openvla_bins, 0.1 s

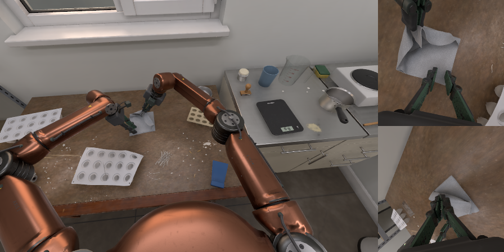R -253 -99 878, -52 38 76, 81 49 32, 2. L -325 15 874, 25 48 84, 26 80 -54, 25. Camera 765, 0 -55 -83

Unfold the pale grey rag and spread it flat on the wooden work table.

128 128 128 128 128 128 10 128 128 127 128 128 129 28
